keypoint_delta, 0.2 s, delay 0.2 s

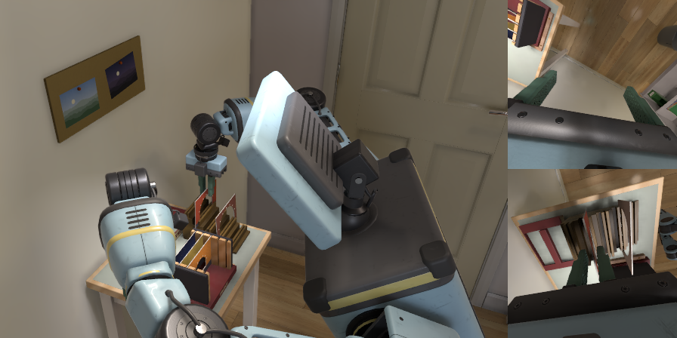R -120 814 1167, -1 100 0, 93 1 -37, 16. L -205 680 673, 0 100 0, -8 0 -100, 110. Base. Camera 1770, 1 53 85, 100 -3 0

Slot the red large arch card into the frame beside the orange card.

R500500500515500494485499506 L500500500 B500500500
